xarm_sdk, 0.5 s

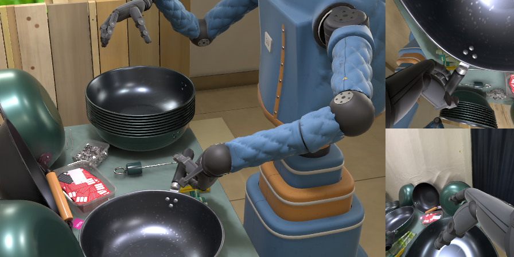R 550 -127 308, 6 76 -64, 99 4 15, 96, tips 17 -13 122, 29 106 124, 6 107 125, -18 107 121. L 486 259 112, 38 -91 -15, 47 5 88, 45, tips 16 -16 123, 26 -77 125, 6 -78 124, -13 -40 66. Camera 828 1543 1008, -24 -83 -51, -96 27 1
right.set_servo_cartesian([550.2, -127.5, 308.2, 167.3, -48.8, 102.2])
right.set_gripper_position(850)
right.move_thumb(16.8, -12.7, 121.9)
right.move_index(29.1, 105.9, 123.5)
right.move_middle(5.6, 107.0, 124.6)
right.move_ring(-18.0, 106.8, 121.1)
left.set_servo_cartesian([486.1, 259.5, 111.8, 99.5, 27.0, 26.8])
left.set_gripper_position(401)
left.move_thumb(16.1, -15.9, 123.1)
left.move_index(26.3, -77.3, 124.5)
left.move_middle(5.6, -78.2, 124.3)
left.move_ring(-13.1, -40.4, 65.9)

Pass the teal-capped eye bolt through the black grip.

right.set_servo_cartesian([550.1, -127.4, 308.8, 167.2, -48.9, 102.2])
left.set_servo_cartesian([464.8, 311.7, 125.2, 104.0, 32.8, 35.6])
left.move_thumb(16.9, -16.2, 123.0)
left.move_index(26.5, -77.4, 124.5)
left.move_middle(5.6, -77.8, 124.3)
left.move_ring(-13.2, -40.5, 66.3)
